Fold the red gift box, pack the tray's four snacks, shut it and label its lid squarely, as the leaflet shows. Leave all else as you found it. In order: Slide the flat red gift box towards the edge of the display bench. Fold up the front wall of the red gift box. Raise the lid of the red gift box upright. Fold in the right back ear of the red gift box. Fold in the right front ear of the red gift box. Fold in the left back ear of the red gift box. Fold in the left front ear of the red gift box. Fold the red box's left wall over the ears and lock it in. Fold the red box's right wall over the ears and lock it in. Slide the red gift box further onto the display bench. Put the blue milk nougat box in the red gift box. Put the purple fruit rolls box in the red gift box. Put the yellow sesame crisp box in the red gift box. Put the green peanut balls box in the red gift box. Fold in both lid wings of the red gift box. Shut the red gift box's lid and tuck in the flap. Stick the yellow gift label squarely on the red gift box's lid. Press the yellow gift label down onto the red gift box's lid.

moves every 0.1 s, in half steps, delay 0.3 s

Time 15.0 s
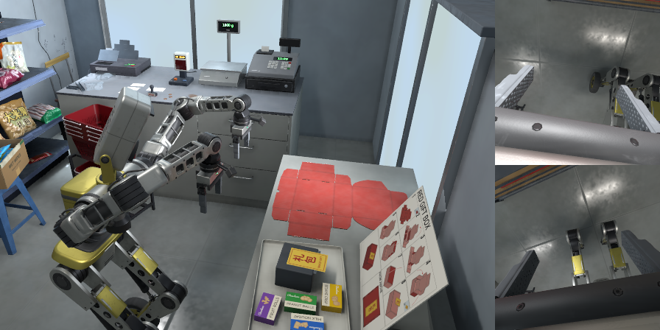C529 R470693540500600500466500406110e421651490 L495699643500600500466500406110e432663673

hold
R500498500 L500498500
R500490500e500490500 L500490500e500490500
R500478500e500478500 L500480500e500478500
R500470500e500468500 L500470500e500468500
R500462500e500462500 L500462500e500462500
R500454500e501458502 L500452500e499456498
R500450500e499456503 L500448500e501454497
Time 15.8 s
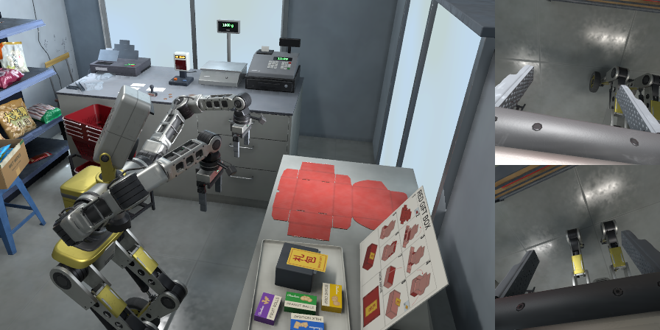C529 R470691540500600500466500406110e421649490 L495697643500600500466500406110e432660673

R500452500e499456503 L500452500e501456497
R500458500e500458500 L500458500e500458500
R500460500e500460500 L500460500e500458500
R500460500e500460500 L500460500e500460500
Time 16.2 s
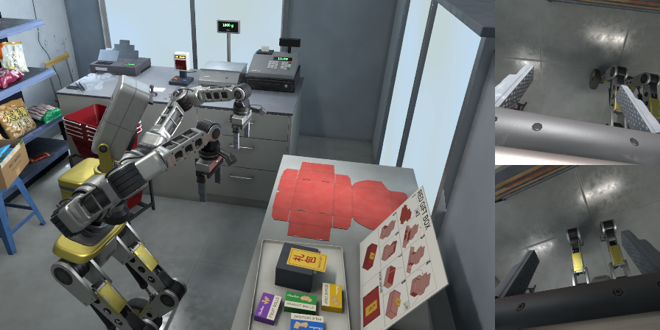C529 R470681540500600500466500406110e420640490 L495687643500600500466500406110e432651672

R500462500e500460500 L500462500e500462500
R500460500e500460500 L500460500e500460500
R500460500e500460500 L500462500e500460500
R500460500e500460500 L500460500e500460500
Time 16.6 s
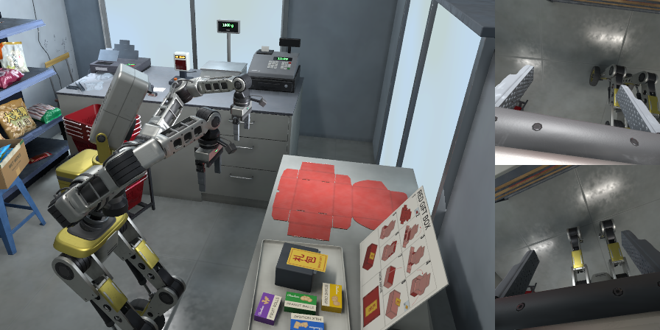C529 R470671540500600500466500406110e420630490 L495677643500600500466500406110e432642672

R500462500e502460499 L500462500e500462500
R500460500e500460500 L500460500e500460500
R500462500e500462500 L500462500e500462500
R500462500e500462500 L500462500e500462500
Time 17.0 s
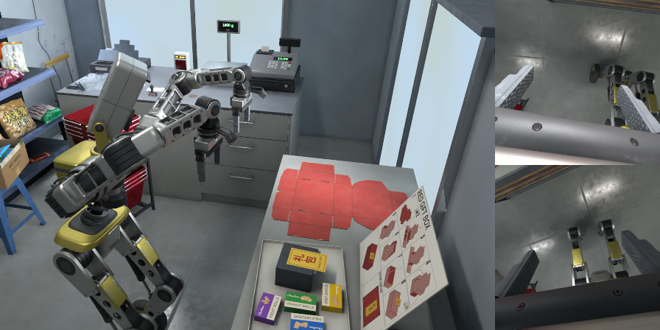C529 R470662540500600500466500406110e420622490 L495668643500600500466500406110e432633672

R500462500e500462500 L500462500e500460500
R500462500e500462500 L500462500e500460500
R500462500e500462500 L500460500e500462500
R500462500e500462500 L500460500e500462500
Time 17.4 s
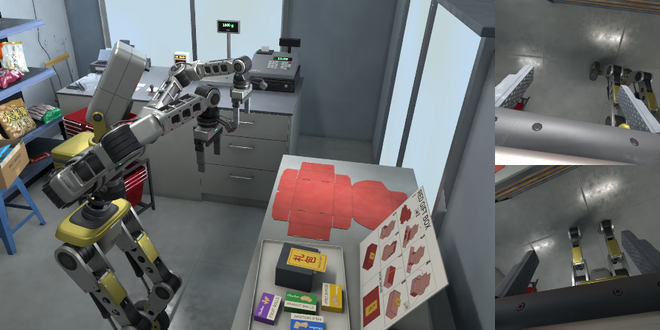C529 R470654540500600500466500406110e420613490 L495660643500600500466500406110e432624672

R500462500e500462500 L500462500e500462500
R500464500e500462500 L500464500e501462502
R500466500e501462497 L500466500e499464503
R500472500e502464495 L500474500e500468504
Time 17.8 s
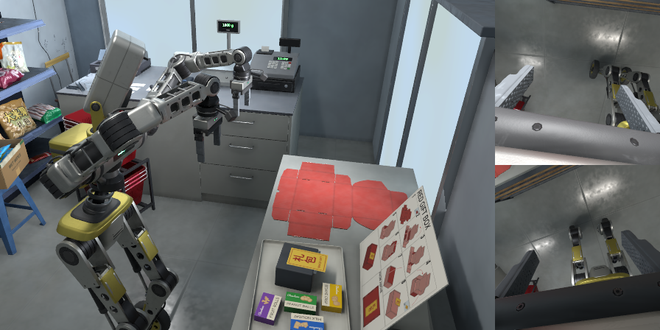C529 R470645540500600500466500406110e420604490 L495651643500600500466500406110e432616672

R500482500e501474497 L500482500e500478504
Le501492502
hold
hold
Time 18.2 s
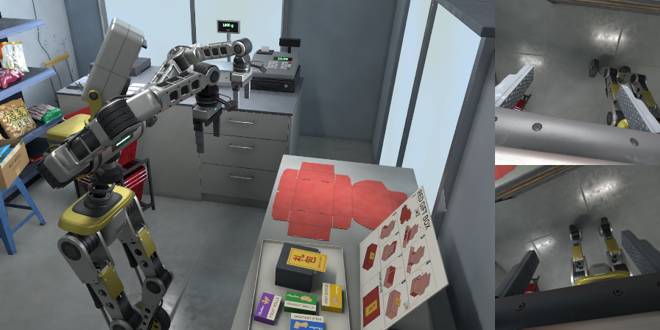C529 R470638540500600500466500406110e421596490 L495644643500600500466500406110e432608673

hold
hold
B500500504
B500500511
B500500519
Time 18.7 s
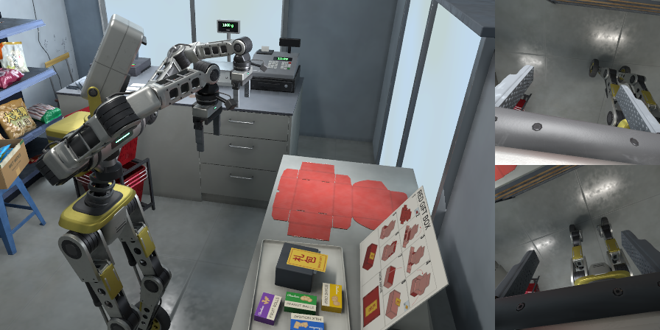C529 R470637540500600500466500406110e421595490 L495643643500600500466500406110e432607673

B500500527
L499500503 B500500535
B500500543
R499498503 B500500550
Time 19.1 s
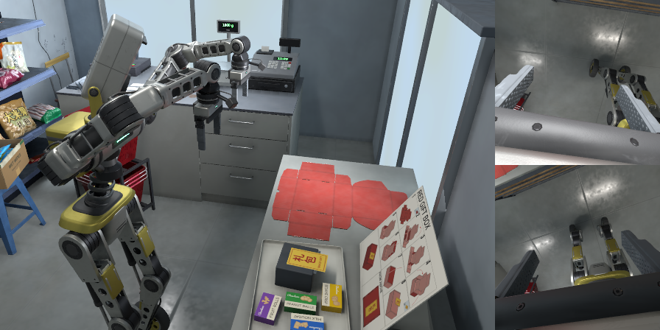C529 R471637543500600500469500405110e423595491 L493643647500600500469500405110e429607675

L498500501 B500500556
B500500562
R500500500 B500500567
B500500571
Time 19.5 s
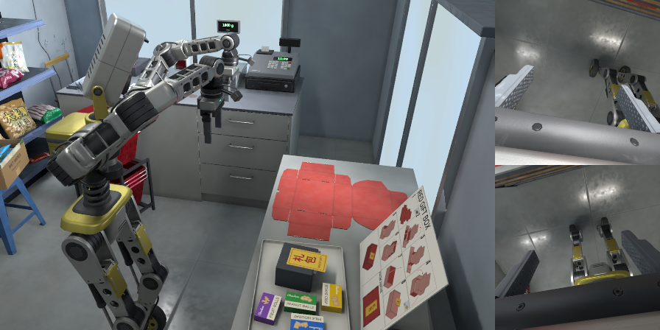C529 R473637556500600500482500402110e432595498 L481643661500600500482500402110e414607681

L498498501 B500500575
B500500578
B500500580
L500500500 B500500581
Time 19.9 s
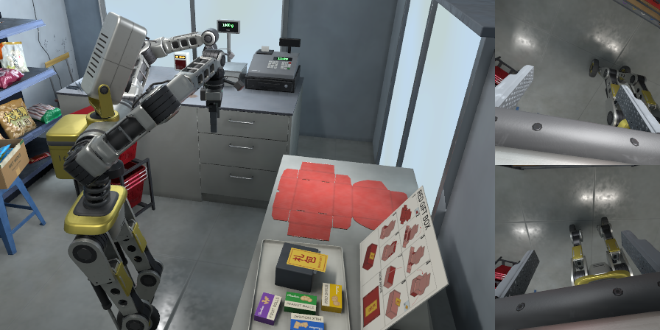C529 R473637577500600500502500400110e444595512 L459643681500600500502500400110e390607687

R501500502 B500500582
B500500581
B500500580
B500500577
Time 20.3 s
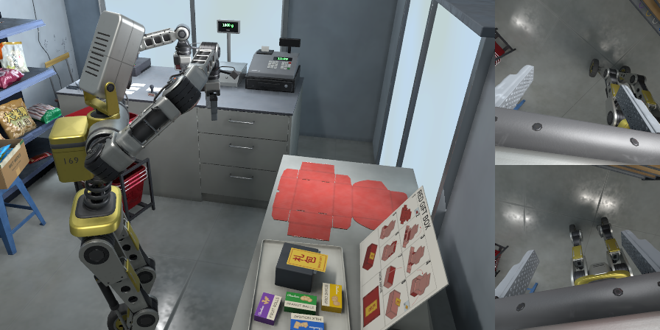C529 R467637601500600500526500403110e455595531 L428643699500600500526500403110e360607688

B500500574
B500500570
B500500566
B500500561
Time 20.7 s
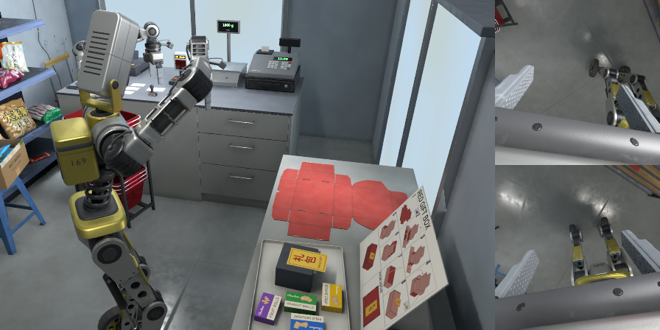C529 R456637623500600500549500413110e461595552 L394643709500600500549500413110e330607681

R501500497 B500500555
B500500548
L502500499 B500500540
L503500501 B500500533
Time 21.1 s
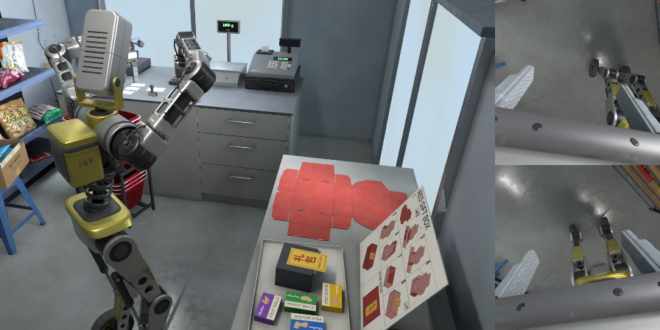C529 R442637639500600500566500425110e462595571 L364643710500600500566500425110e308607670

B500500526
B500500518
R502500499 L503500501 B500500509
B502500502
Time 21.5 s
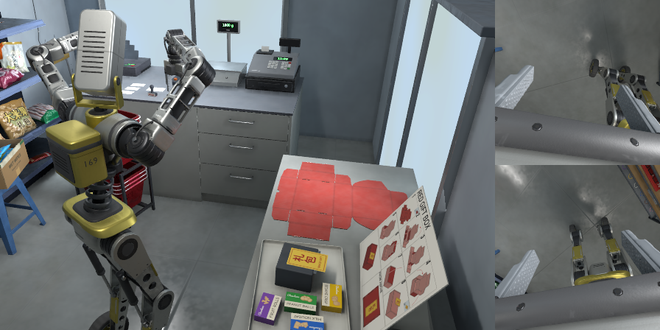C529 R432637647500600500575500434110e461595582 L346643708500600500575500434110e295607660

L502500499 B508500499
B517500499
B527500500
B536500500
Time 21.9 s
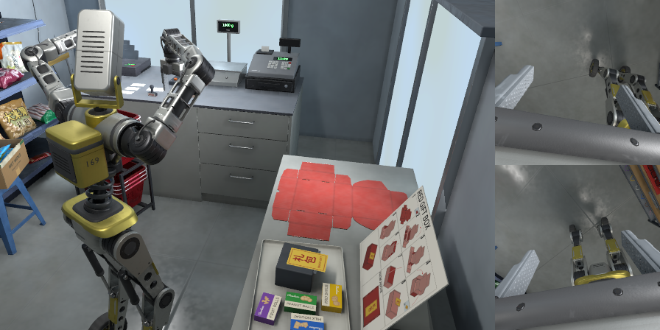C529 R430637649500600500577500436110e460595585 L342643707500600500577500436110e292607658

B544500500
B550500500
B556500500
L501500502 B561500500
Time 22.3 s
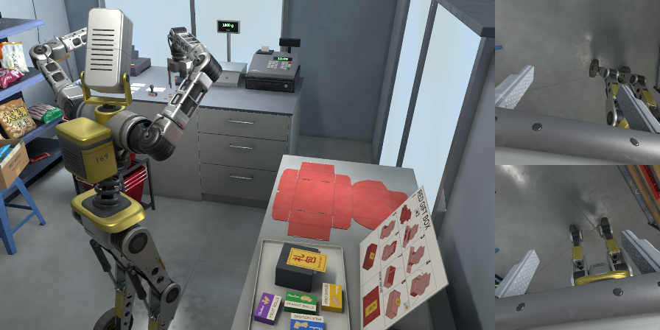C529 R437637657500600500577500436110e468595593 L349643715500600500577500436110e299607666

B564500500
B567500500
B568500500
B568500500
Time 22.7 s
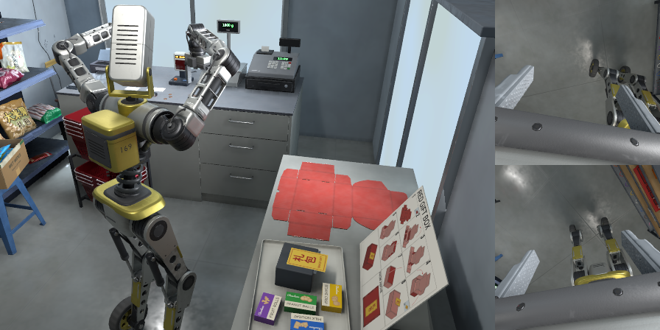C529 R452637676500600500577500436110e483595612 L364643734500600500577500436110e315607685

B567500500
B565500499
B561500499
B555500500
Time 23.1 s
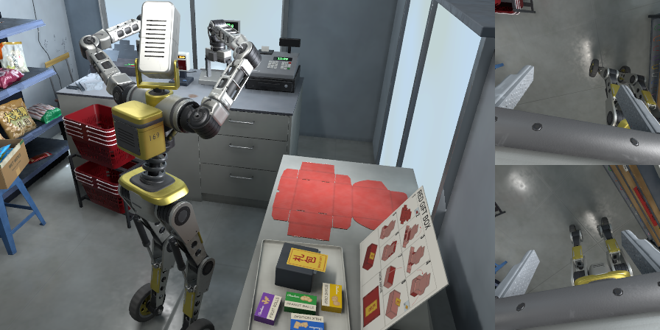C529 R472637699500600500577500436110e502595635 L384643757500600500577500436110e334607708

B549500500
B543500500
B536500500
B527500500
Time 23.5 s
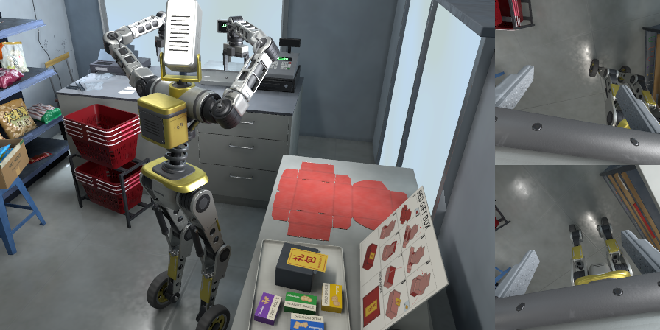C529 R489637720500600500577500436110e520595656 L401643778500600500577500436110e351607729

B518500500
B509500500
B502500498
B499500491
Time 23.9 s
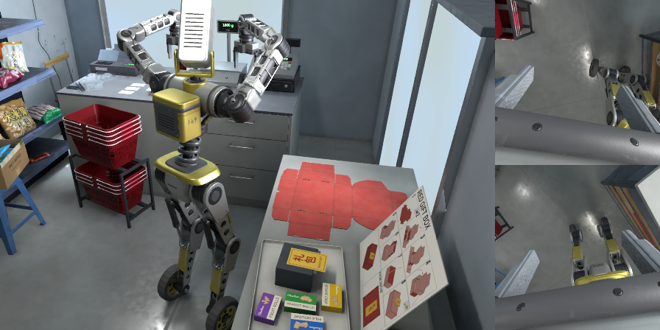C529 R500637733500600500577500436110e530595668 L412643791500600500577500436110e362607742

B500500483
B500500474
R503500501 B500500466
L502500499 B501500459
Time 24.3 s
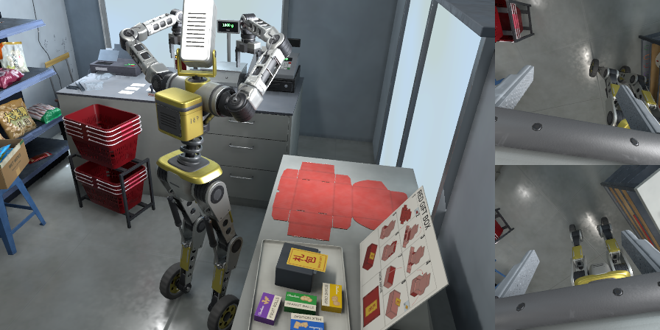C529 R501637733500600500576500435110e532595669 L414643792500600500576500435110e364607744

B501500452
R503500501 L503500501 B500500445
L503500501 B500500438
R501500497 B500500433
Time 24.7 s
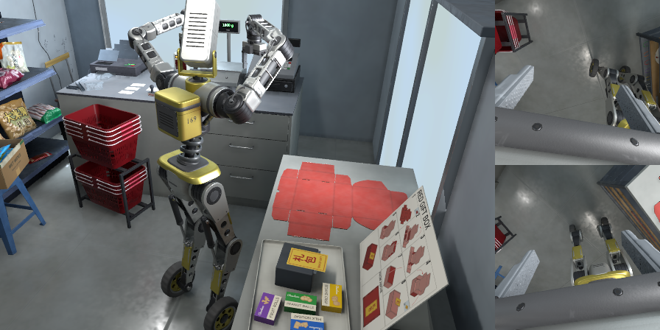C529 R509637727500600500569500428110e533595660 L429643795500600500569500428110e374607752

B500500429
B500500426
B500500423
B500500420
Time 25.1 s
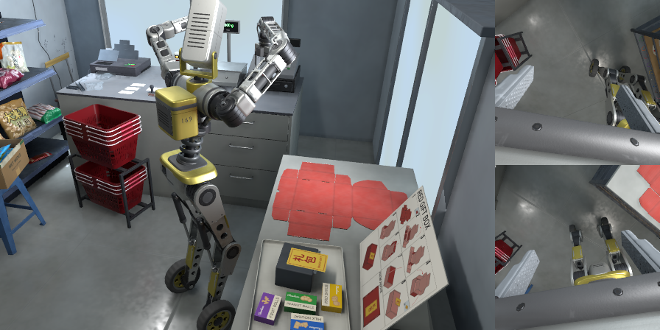C529 R523637713500600500555500416110e533595643 L456643795500600500555500416110e394606763

L502500499 B500500419
B500500419
B500500420
B500500421
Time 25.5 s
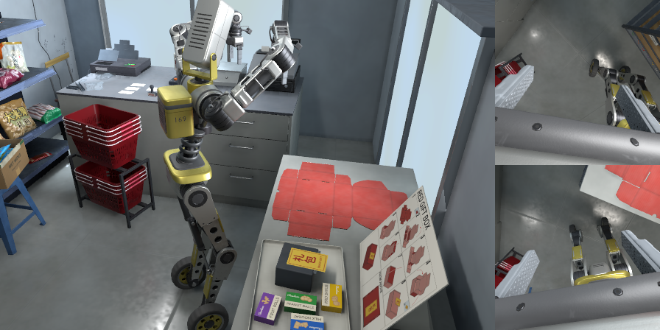C529 R535637693500600500534500406110e529595622 L490643788500600500534500406110e422606771

B500500424
B500500427
L498500501 B500500432
B500500437
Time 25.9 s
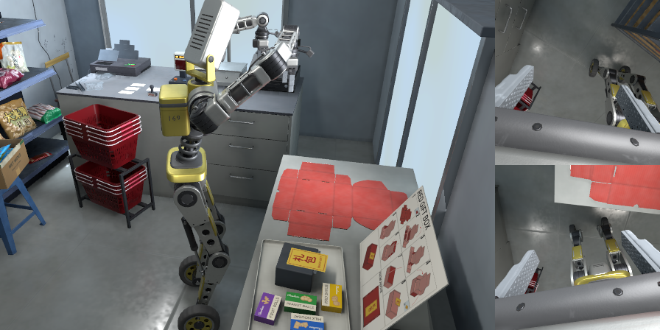C529 R543637669500600500510500400110e519595602 L522643773500600500509500400110e452606773

B500500442
B500500448
B500500455
L498500501 B500500463
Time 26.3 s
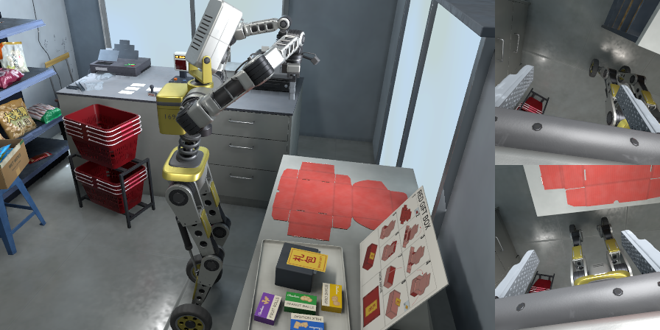C529 R545637648500600500488500401110e507595587 L546643753500600500488500401110e478606769

B500500471
R499500503 L499500503 B500500479
B500500487
L499500503
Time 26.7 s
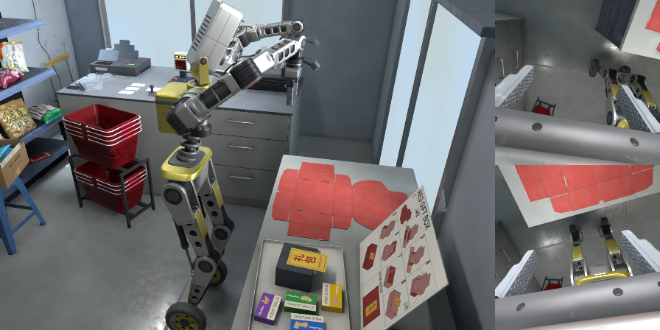C529 R543637634500600500474500403110e498595579 L559643738500600500474500403110e494606763

R501500502
hold
hold
hold
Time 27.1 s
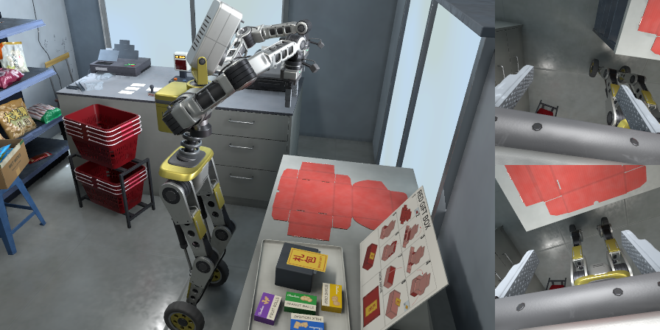C529 R542637629500600500470500405110e495595577 L563643733500600500470500405110e499607760

R501506490506510506500 L498516492492500502500
R503516477512522514500 L495538482483500507500
R506530458524542526500 L490570466470500512500
R508542441535560538496 L486596451456498516492
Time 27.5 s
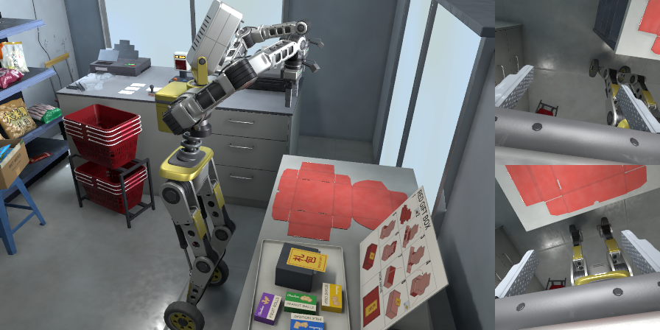C529 R542637630500600500470500405110e495595577 L563643733500600500470500405110e499607761

R510550432541572544500 L482610439445492517500
R513554433543578547495e490566414 L482612432440486515474
R517556445543580547500 L490608421439480514500
R521554456541582548492 L503602411438478512471
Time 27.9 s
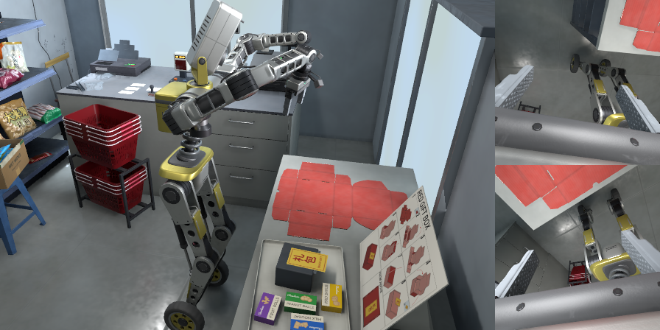C529 R543643621484597520442507419106e496602566 L561657726492597478472476407110e500619766

R525550470538574543500 L519582411453482506500
R529540482534566536500 L531558416470490501500
R532534487530564533488e474540462 L542542419482494496469e537568461
R542534493530566533500e474536466 L554534417493500492500e558596433
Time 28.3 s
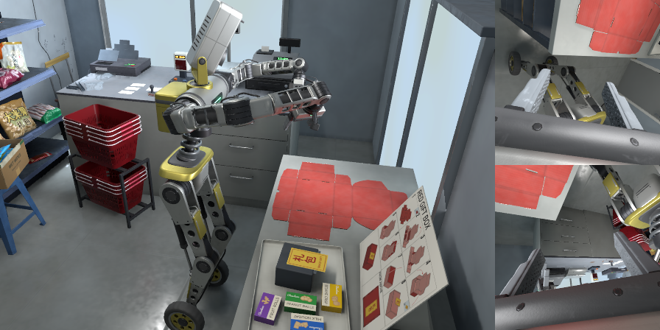C529 R547655609477576561405497469093e493618548 L559681709489576435488434425055e498653769

R551532497532568532486e473538469 L563524412504506491482e576580416
R560530496535574533500e473536472 L573516406515506487500e590544408
R569526496537582537500 L583512403527506483500
R578524495538588536484 L589512402542504481495
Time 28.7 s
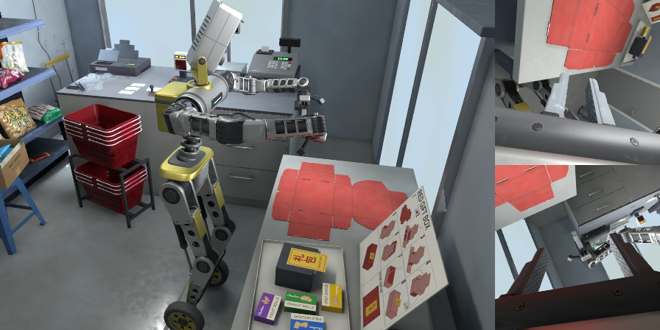C529 R555663606498553585405472515081e487628539 L568692691493565424490424436024e506670760

R582522491537592534500 L596516402557500479500
R579518481537594534484 L589532413571494479500
R569514472537596530500 L573558434580490478500
R554512465534596527484 L551578460570490481500
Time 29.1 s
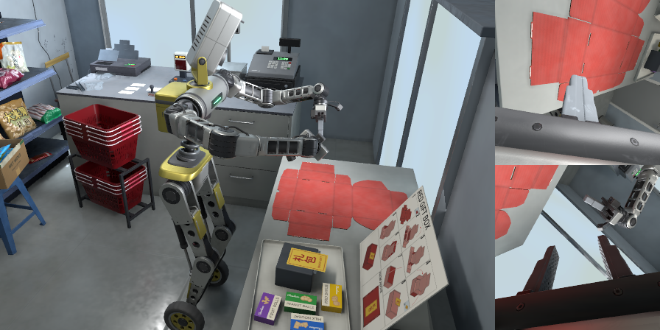C529 R570669605539534586439440552051e482636533 L585695669497579439478439423000e528675737

R535514455530596525500e520496514 L531590482544494489500
R515510446526598522490 L517588497520496495500
R492510438523598521500 L509572504508498498500
R475506431522598519492 L506548503
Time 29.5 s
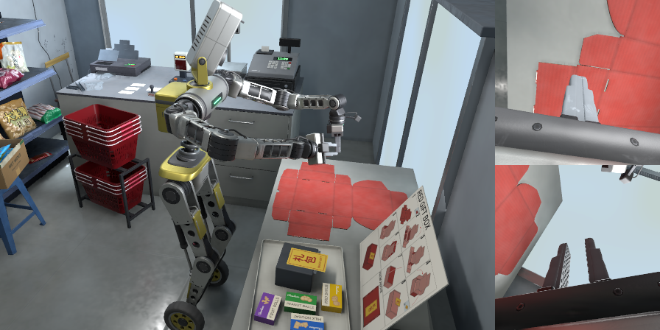C529 R585674599582529549498416554019e483636534 L601706653511599487477490403000e542666708

R461508426524600519500e542498538 L502524503
R454514427530600520500e539498537
R455524431538596522500e533504534
R465538437549592523500 Le503498501
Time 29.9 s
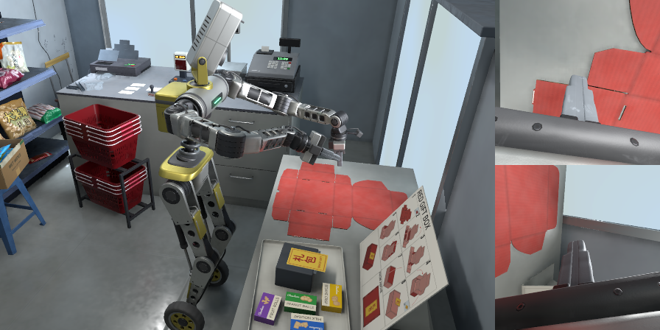C529 R584676585591541489542412520000e488637538 L604721653514599497479500402000e541669701

R480552445562586520500
R494566448571578513500
R508576445575574503500
R518576442576572496500
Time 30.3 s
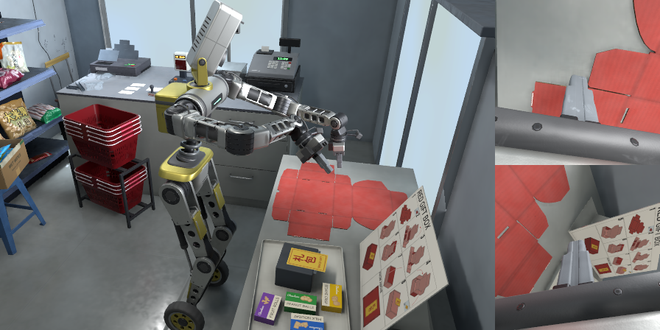C529 R575682570557565449550424459000e495638545 L604722653514599497479500402000e541670701

R523574439573570491500
R525574442560560489500
R523582459541540491500
R519584480522520494500
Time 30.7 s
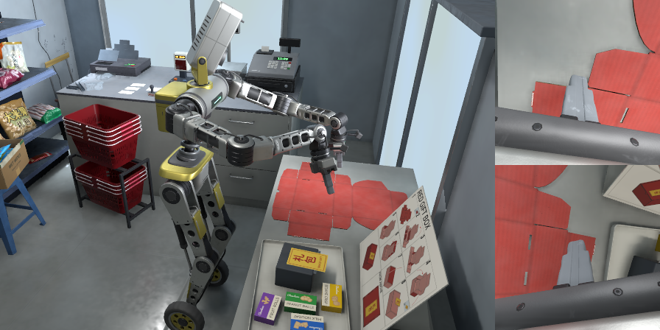C529 R576698558527592471512467407000e495648545 L604722653514599497479500402000e541669701

R514568492
R508544498499500498500
R503518498
L499500498
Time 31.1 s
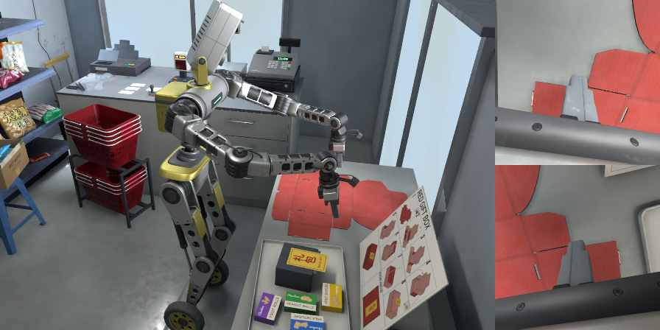C529 R580716549526596495479500402000e494659547 L604722653514599497479500402000e541669701

R500500500
hold
R500506500 L500506500
R500520500 L500522496
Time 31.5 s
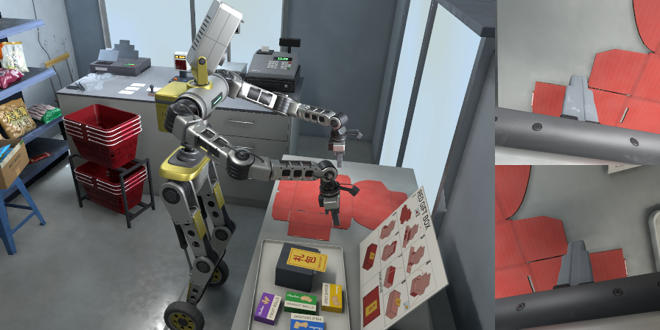C529 R581722549527596494478500402000e495661549 L604722653514599497479500402000e541669701

R500532500 L501532493
R502532499 L500532496
R502524499 L499526498
R499518503 L498518501
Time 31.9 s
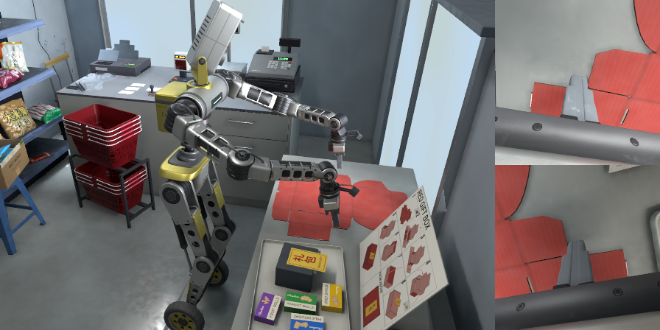C529 R581724549527596494479500402000e495662549 L604724652514599497479500402000e541670700

R500510500 L500510500
hold
R500510500
hold
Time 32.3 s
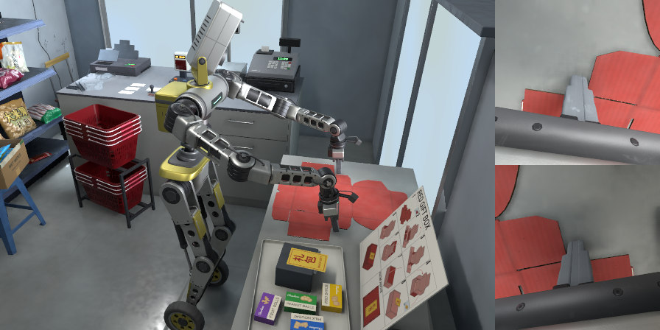C529 R581729549527596494479500402000e495664551 L604729652514599497479500402000e540672699

hold
R497508504 L496506497
R495508507 L493506495
R487506514 L484504493
R479504523 L472502495
R461504529e470500467 L457502508
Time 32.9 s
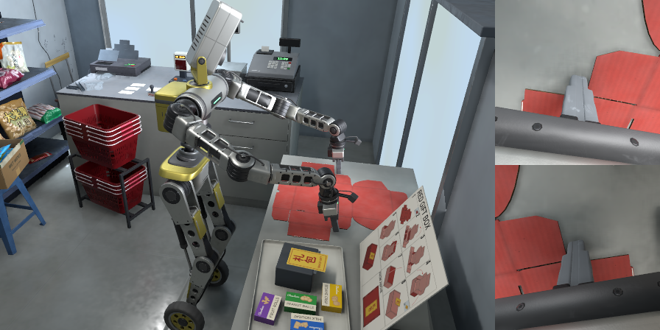C529 R581729549527596494479500402000e495664551 L604729652514599497479500402000e540672699

R444504531e459500456 L447502523
R437504535e456502458 L440500527
R441504533 L441500526499500503500
R451504527 L453500518
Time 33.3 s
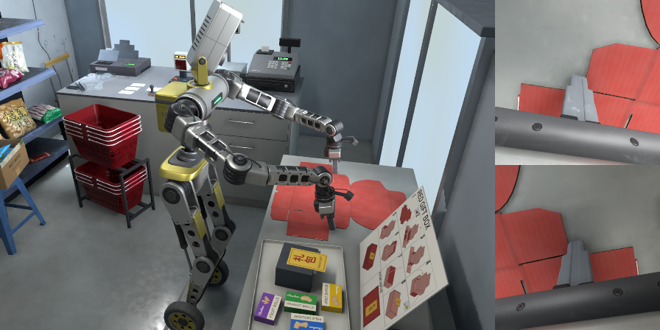C529 R577729552528596493478499402000e491665546 L599729652515599497479500402000e539675704

R464504518 L466500510
R479504512 L481500504
hold
hold
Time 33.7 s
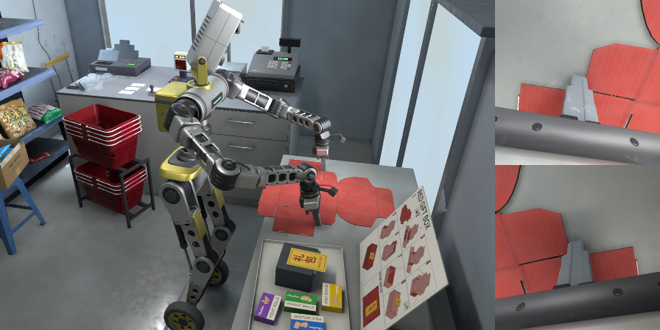C529 R566729557528596493478499402000e483665538 L587729657514599497479500402000e535679716

hold
R503496496 L509494504
R508484489 L518484508
R506458490 L519456510497500499500
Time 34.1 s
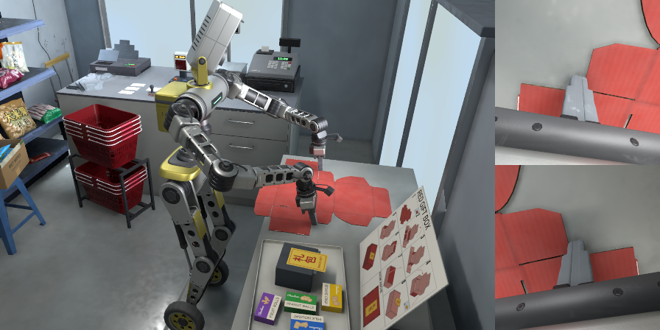C529 R563729558528596493478499402000e481665537 L585729658514599497479500402000e534679718

R494444506500500500510 L515436506491498500510
R469458534500500500500 L519444496474494503500
R447484560501500502518 L526464485457490506518
R433500577 L533478481447486507500
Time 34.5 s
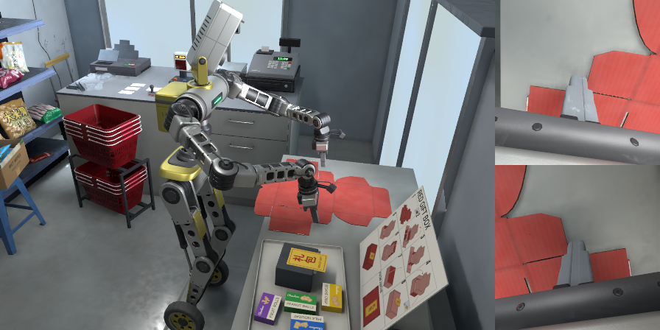C529 R564723557527596494479500402000e481664537 L588723660514599495479498402000e535677718

R425504583501500502520e486502492 L537484479442486507520
R423506587e492506498 L537488479441486506500
R423504587499500503521 L534488479443486505520
R421506588500500504500 L534488479443486505500
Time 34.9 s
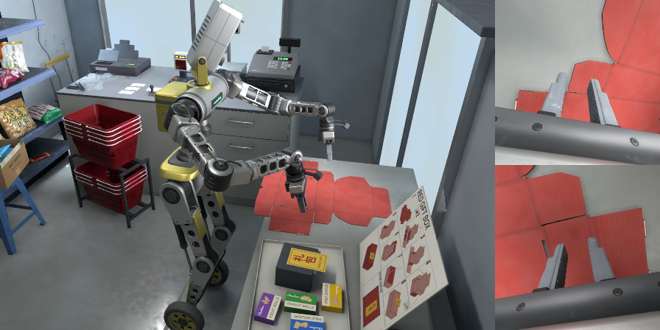C529 R552719571527596494479500402042e478663534 L594715656511593464488465407042e534677722

R423506587502500503521 L536488478441486506519
R425506586 L534488479441486506500
R427506582501498502515e525524527 L532488480445486504522
R439516567e523522528 L528492484456488504500
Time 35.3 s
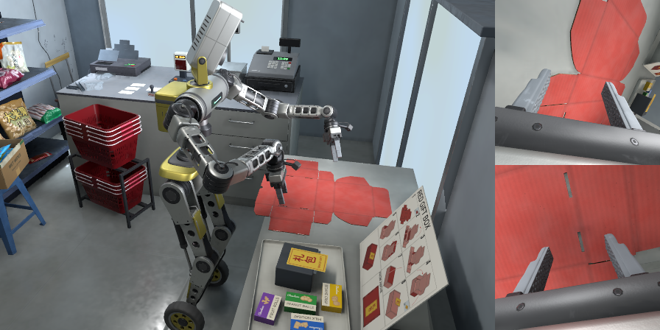C529 R534720590525597494479500402083e477665535 L601712652513569429499428430083e530682723

R456528548501500502504 L521494488468492504500
R473534529 L509496492482496501500
R483532514
R492528507
